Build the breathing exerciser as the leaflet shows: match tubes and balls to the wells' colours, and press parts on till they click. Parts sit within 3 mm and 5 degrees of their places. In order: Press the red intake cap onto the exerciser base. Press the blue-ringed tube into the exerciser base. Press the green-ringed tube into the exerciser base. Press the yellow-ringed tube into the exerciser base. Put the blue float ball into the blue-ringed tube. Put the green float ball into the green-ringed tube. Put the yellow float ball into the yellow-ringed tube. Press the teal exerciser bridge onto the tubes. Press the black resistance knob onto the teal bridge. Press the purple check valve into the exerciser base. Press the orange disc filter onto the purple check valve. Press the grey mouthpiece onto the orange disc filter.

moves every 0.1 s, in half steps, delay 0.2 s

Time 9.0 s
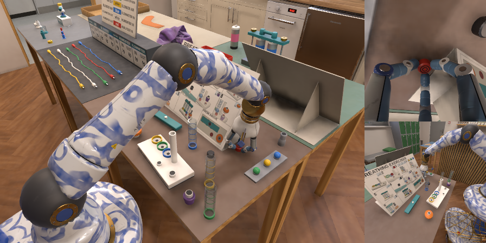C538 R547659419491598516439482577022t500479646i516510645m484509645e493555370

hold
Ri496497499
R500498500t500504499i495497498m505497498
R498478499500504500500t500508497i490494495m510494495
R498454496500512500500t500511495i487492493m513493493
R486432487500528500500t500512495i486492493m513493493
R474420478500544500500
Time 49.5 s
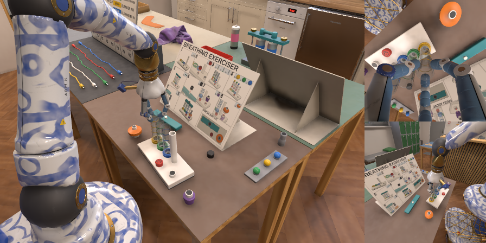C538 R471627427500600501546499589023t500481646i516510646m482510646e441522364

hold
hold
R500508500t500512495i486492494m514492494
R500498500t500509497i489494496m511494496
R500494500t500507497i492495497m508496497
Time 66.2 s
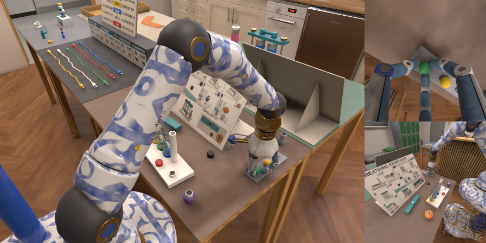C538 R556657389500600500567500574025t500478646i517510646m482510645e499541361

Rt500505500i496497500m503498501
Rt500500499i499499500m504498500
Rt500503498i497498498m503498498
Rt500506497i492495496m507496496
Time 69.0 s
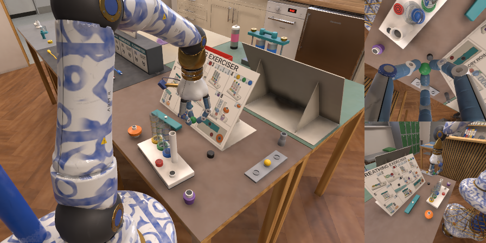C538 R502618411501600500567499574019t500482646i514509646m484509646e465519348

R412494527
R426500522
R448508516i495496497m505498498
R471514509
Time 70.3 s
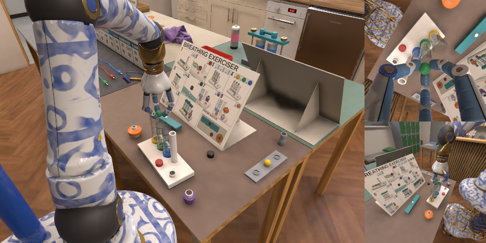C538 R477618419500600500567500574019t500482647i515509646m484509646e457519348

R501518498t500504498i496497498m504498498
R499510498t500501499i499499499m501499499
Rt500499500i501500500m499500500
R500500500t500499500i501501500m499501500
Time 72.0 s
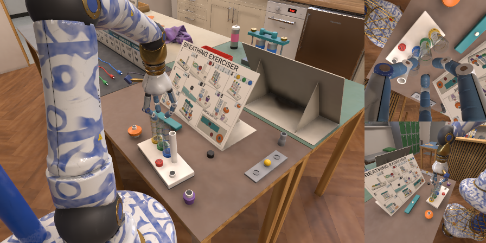C538 R479618418500600500567500574033t500475647i521512647m479512646e457519347

R603504469
R605512469
R605518471
R605522471
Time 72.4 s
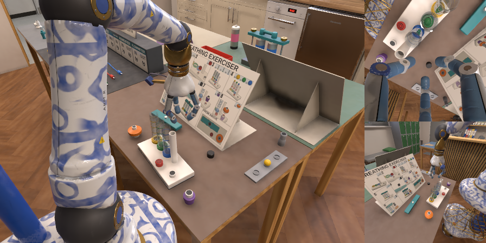C538 R497617412500600500567500574041t500472647i525515647m476514647e463519347

R602530473
R600536474
R599540476
R596544480
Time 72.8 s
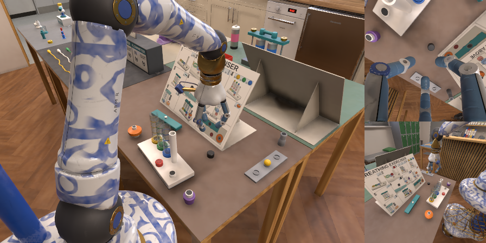C538 R519622406499600500567500574041t500472647i525515647m476514647e471522352

R596550482
R596552482
R593552483e561550528
R591554484
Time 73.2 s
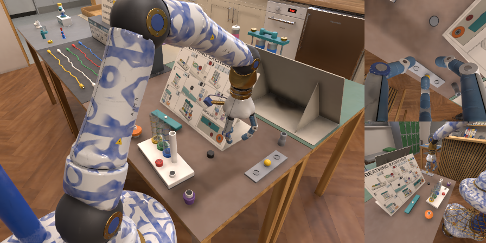C538 R540632402499600500567501574041t500472647i525515647m476514647e483530358

R584552487
R573546488
R550538492
R528528497
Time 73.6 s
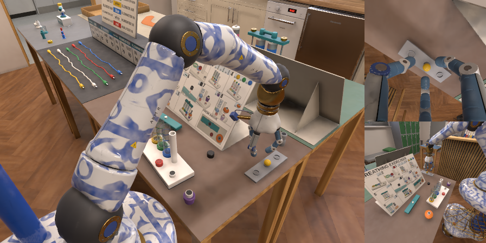C538 R559643398499600499567501574041t500472647i525515647m476514647e497541363

R510514501
R502504501
hold
hold
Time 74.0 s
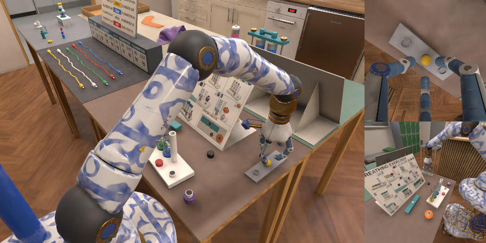C538 R566649397500600500567500574041t500472647i525515647m476514647e503547364

R500514500t500505500i496497500m504498500
R499528502t500504499i496497499m504498499
R501534502t500502500i499499500m501499500
R501528502t500502499i498499499m502499499
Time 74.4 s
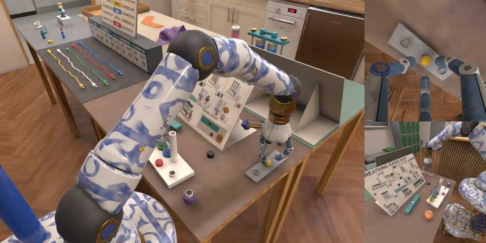C538 R566650397500600500567500574039t500472647i524514647m476514647e503547364

R500516500t500505498i495497498m505497498
Rt500501500i499500500m501500500
R500500500t500503499i496498499m504498499
Rt500499501i501501501m499501501
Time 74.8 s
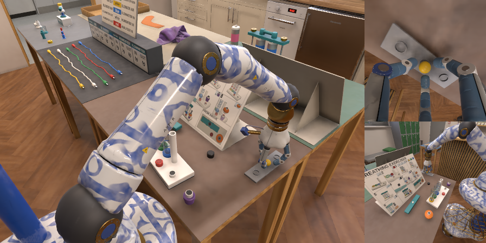C538 R567656397500600500567500574031t500477646i520512646m480512646e505550365

R500500500t500503501i498499501m502499501
Ri498499501m502499501
Rt500504501i497498501
Rt500505500i496498500m504498500
Rt500505500i496497500m504498500
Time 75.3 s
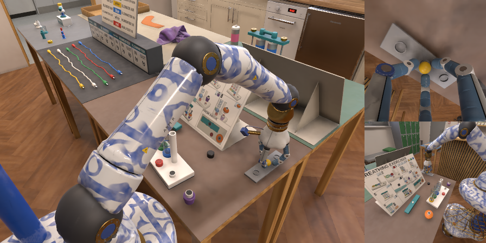C538 R566656397500600500567500574025t500480647i518511646m482511646e505550365

Rt500501500i498499500m504498500
Rt500503498i496498498m503498498
Rt500506497i492496496m506496496
Rt500507497
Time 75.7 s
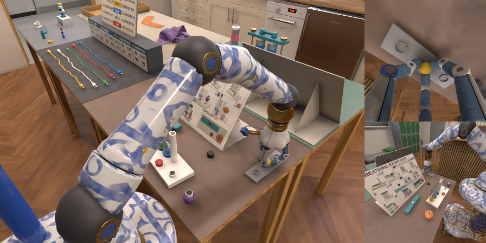C538 R566656397500600500567500574020t500483647i516509647m484509647e505550365

Ri493496497
hold
Rt500505498
Ri494495497
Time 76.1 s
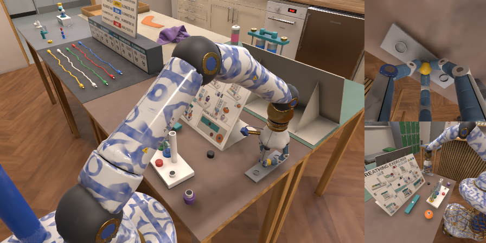C538 R567656397500600500567500574019t500484647i515509647m485509646e505550365

hold
R500496500
R498484499
R493470502
R477464509
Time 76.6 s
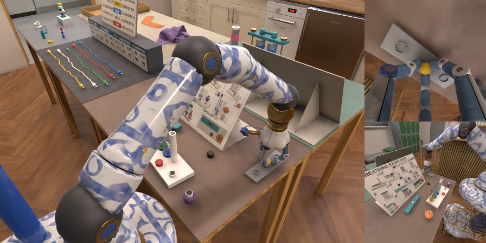C538 R566656397500600500567500574019t500483647i515509647m485509646e505550365

R458466518
R435464527
R421458533
R412454537
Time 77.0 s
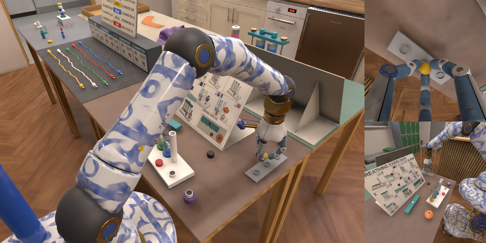C538 R562649399500600500567500574019t500483647i515509647m485509646e500545365

R410454537
R410454537
R410452535
R408452534e440470491
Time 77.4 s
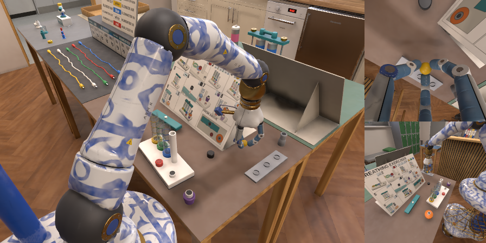C538 R544640407501600500567499574019t500483647i515509647m485509646e487536364

R411454533e443474489
R409454532
R408454530
R406456527
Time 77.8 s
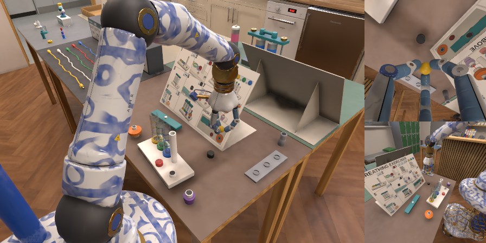C538 R525630414501600500567499574019t500483647i515509647m485509646e475529361

R405460525
R403464522
R401470522
R397478521
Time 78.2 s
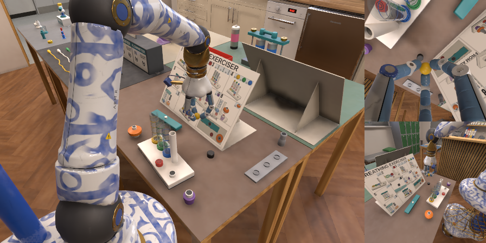C538 R505621420501600500567499574019t500483647i515509647m485509646e465524357

R397484521
R406490519
R419496516
R446508511
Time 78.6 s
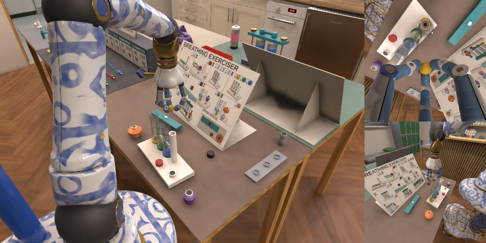C538 R484616425500600500567500574019t500483647i515509647m485509646e458522353

R472514505
R489512503
R496504501
hold
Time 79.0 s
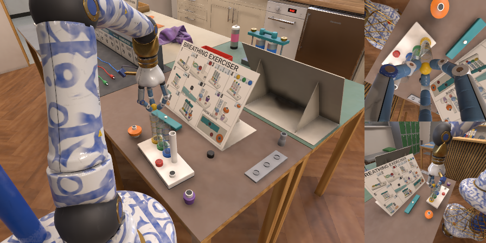C538 R472617427500600500567500574019t500483647i515509647m485509646e454522354

hold
R500510500
R500520500
R500522500
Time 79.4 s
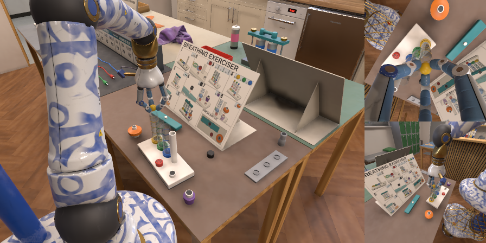C538 R471618427500600500567500574019t500483647i515509647m485509646e454522354

R501520498t500504498i495497497m504498498
Rt500501499i498499499m501499499
Rt500499500i501500500m499500500
Rt500499500i501501500m499501500
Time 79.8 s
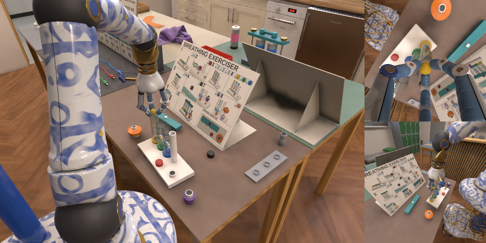C538 R471622427500600500567500574019t500483647i515509646m485509646e454523356

Rt500498500i502501500m499501500
Rt500498500i502501500m498501500
R500500500t500497500i503501500m497501500
Rt500497500i502501500m498501500
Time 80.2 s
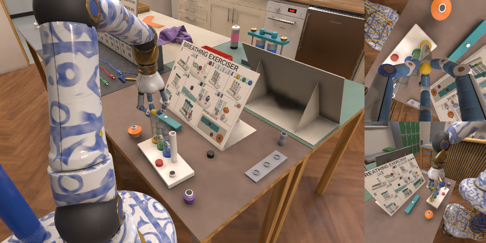C538 R471622427500600500567500574023t500481647i517510646m483510646e454523356

hold
hold
hold
hold
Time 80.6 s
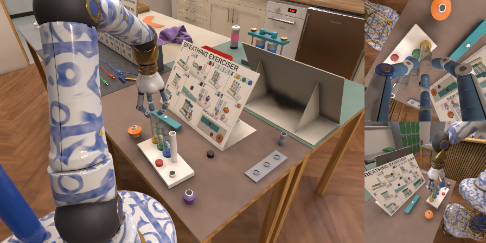C538 R471622427500600500567500574028t500478647i519511647m481511646e454523356

R501484502m500500501
R502468507t500497500i503502500m497502501
R507470529500502500500t500492500i508504500m493504500
R511484554t500487500i512507500m488507500
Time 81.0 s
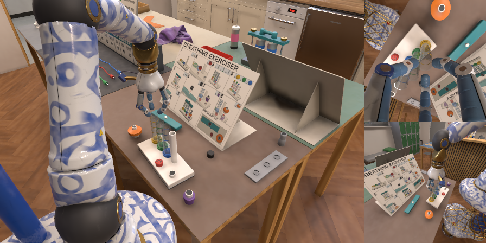C538 R471620428500600500567500574029t500478647i519511647m481511647e454523355

R515496585500502500500t500484500i515509500m485508500
R517502600500504500500t500484500i514509500m485509500e501560583
R516518599i510506500m490506500
R513538592502504499500
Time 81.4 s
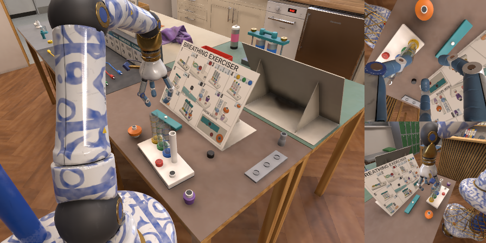C538 R473617441500600500568500573059t500462647i532519647m468518647e455528363

R516564572502506499500
R518584556
R518598542502504501500
R517600531504504501500
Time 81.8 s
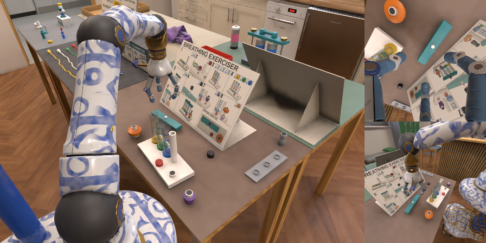C538 R477627458500600499571501571075t500454647i539523647m461523647e457543380

R512586518
R506564508502502499500
R501536502
hold
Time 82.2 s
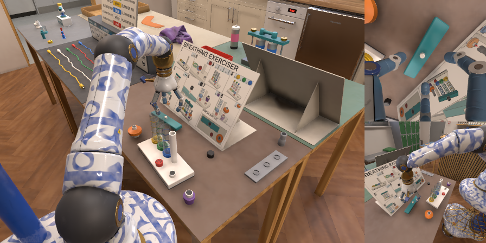C538 R480646463500600500572501569075t500454647i540523647m461523647e460556388

hold
hold
R500516500t500505500i496497500m504498500
R498534499t500506499i493496499m507496499
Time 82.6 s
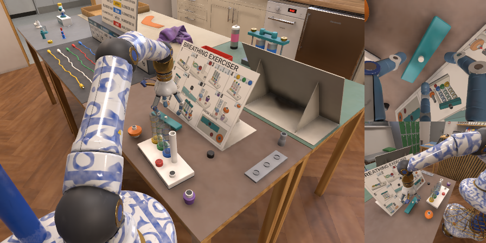C538 R480649464500600500573500569075t500454647i540523647m461523647e460558389

R498542499t500502500i498499500m502499500
R498536499t500503499i496498499m504498499
R499522498t500500501i500500501m499500500
R500508500
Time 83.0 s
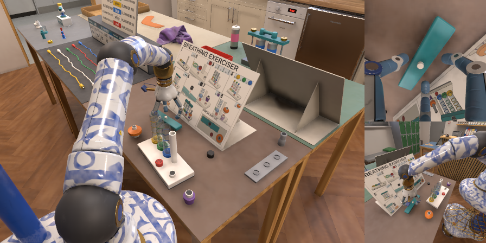C538 R479655464500600500573500569066t500459646i535520646m465521646e460560391

Rt500499500
Rt500503500i497498500m502499501
Rt500509500i492496500m507496501
Rt500512500i490494500m510494500
Rt500503499i496498499m504498499
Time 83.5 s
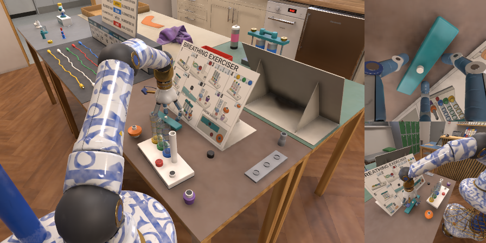C538 R479657464500600500573500569065t500459647i535520647m465520646e460562391

Rt500509497i489493496m511494496
Rt500516494i481488491m518489492
Rt500521492i477486489m523486489
Rt500521492i484487492m516487492
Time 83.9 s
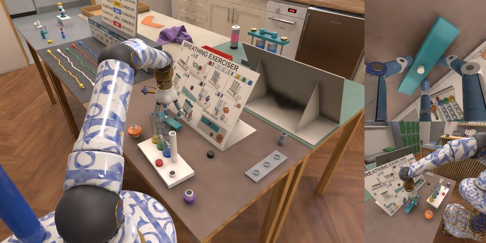C538 R479657464500600500573500569048t500467646i527516646m472516646e460562391

Rt500522492i487487492m513488493
Ri492487495m508488496
Rm506488496
R501496498t500521493i497487497m503488497
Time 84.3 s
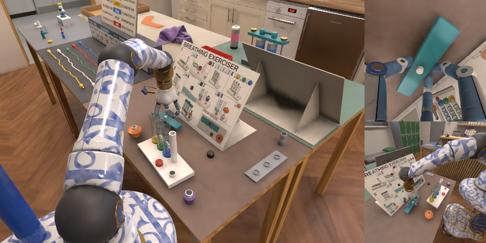C538 R479657464500600500573500569029t500468646i511514641m489514641e460562391

R501482498t500519493i498488497m501489497
R501464498499502502500t500518494i500488498m499489498
R506448493499504502500i498491497m501491498
R514438485499504502500t500517495m501492498
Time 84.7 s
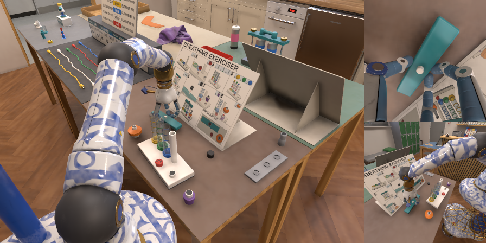C538 R479656463500600500573500569028t500468646i510514642m490514641e460561391

R522424479499506502500i499491498
R527412476498506501500i499492498
R528410470498508501500t500516494
R527410461498508501500m500493498
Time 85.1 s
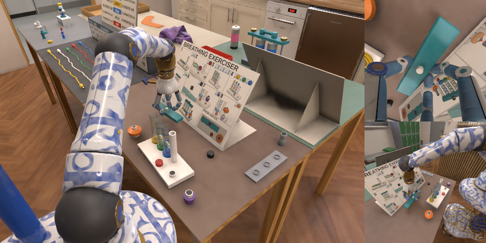C538 R482643461499600500575501566029t500467647i510514642m489514642e461553387

R522418446497508503500t500516495m500493499
R516430432495506503500i500492499
R509442420496506501500e487436439
R501454409498508501500e483436431
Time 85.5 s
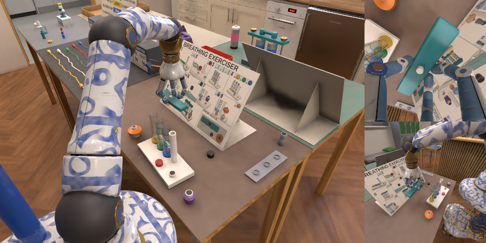C538 R487625453497600499578502562029t500468647i510514642m489514641e463542378

R496468404497508503500
R493480401495508503500
R490492413495506503500
R489500425498504501500
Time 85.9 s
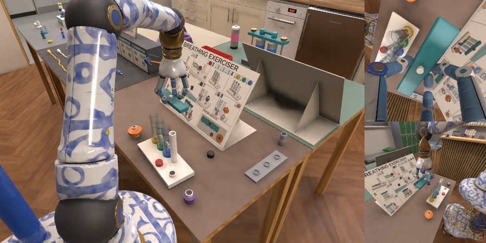C538 R488615435496600499582504558029t500468647i510514642m489514642e460528363

R492508450498504501500
R495514472
R499512489
hold
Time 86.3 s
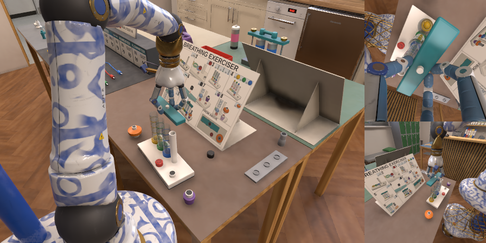C538 R486614419495600498584506555029t500468647i510514642m489514642e459521351

hold
hold
R486504492501498498500t500518494i497490497m504492497
R471510484t500524490i490486492m511488492
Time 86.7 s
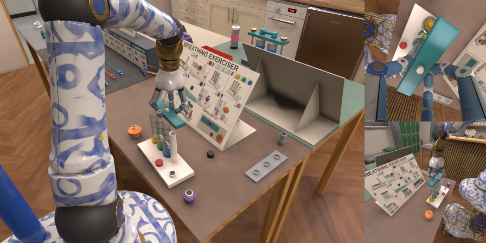C538 R486616418494600497584506554029t500468647i510514642m489514642e459521351

R475514485502498499500t500525490i489486491m511487492
R489518493t500528489i487484490m512485491
R499522498
R498524499
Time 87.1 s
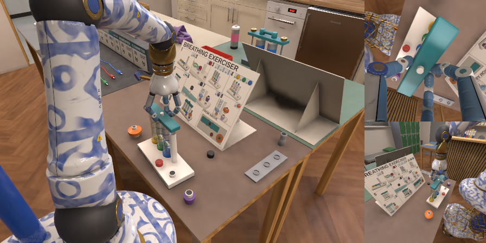C538 R482618415496600498583505555028t500468647i510514642m490514641e458519349

R500524500
R500522500
R500520500i491484492m508484493
R500520500
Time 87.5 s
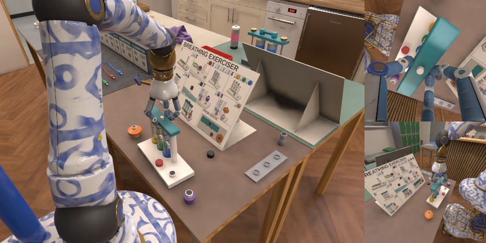C538 R481622415495600498583505555026t500469647i507514641m493514640e458520350

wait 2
R500506500t500522492i497488496m502488497
R500496500t500517494i501490499m498491500
R500492500t500514496i505492501m494493502
R500490500t500512497i507494502m493494502
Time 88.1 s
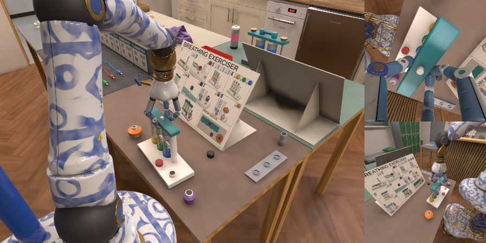C538 R481622415495600498583506555026t500469647i507514641m493514640e458520350

Rt500510497i508495502m492495502
Rt500509498i508496502m492496502
Rt500508498m493497502
Rt500507498i506497501m494498501
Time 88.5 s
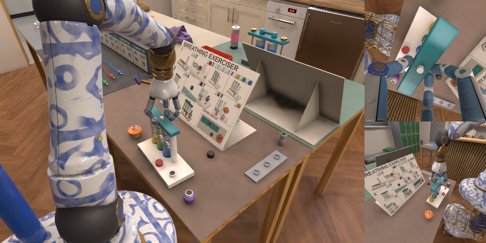C538 R481621416495600498583505555030t500468648i510515643m489515643e458520349

Rt500505499i503498501m496499501
Rt500502500i500499500m500499500
Rt500499500i499500500m502500500
Ri500500499m501500499
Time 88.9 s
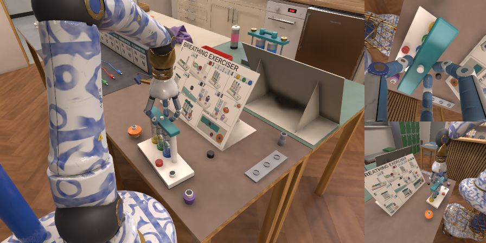C538 R481621416496600498583505555035t500467648i515516644m484516644e458520349

Rt500498499i501500499m500500499
Rt500498500i502501500m498501500
Rt500495500i508503501m492503501
Rt500497499i513503502m489502502
Rt500501499i512501502m489501502
Ri508500502m492500502
R500498500t500500499i507500501m493501501
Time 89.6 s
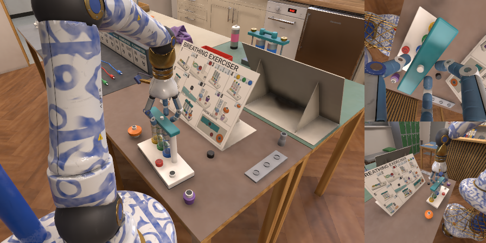C538 R481621416495600498583505555046t500462648i521518645m479518645e458520349

R502484501t500495500i508503501m492503501
R506470500t500504500i499498500m502498500
R523470500500498500500t500505500
R543476501501494498500i496497500m504497500
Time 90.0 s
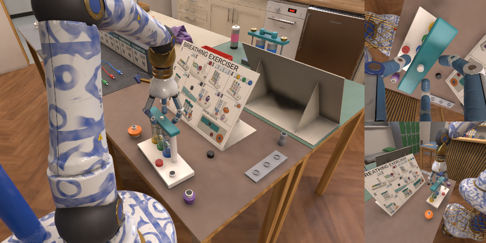C538 R481620416495600498583505555058t500462647i531519646m469519647e458520349

R570488502501492498500t500505500i496497500m503498500
R589498500501490498500t500503499i498498499m503498499
R598514497501488498500t500502500i499499500m502499500
R597530494502488499500t500502499i497499499m503498499
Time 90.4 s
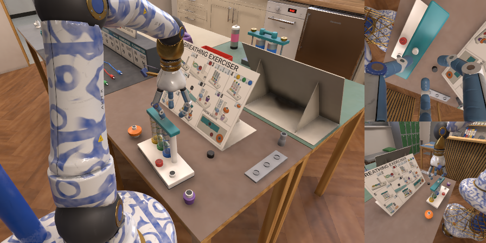C538 R490615416496600498581504558049t500467647i528516646m472516647e460520349

R587548492503488497500t500502500i498499500
R576564487503488497500t500501500i499500500m501499500
R557580486501488496500t500501500i499499500m502499500
R541590486501488496500t500499501i501500501m498501501e525528538
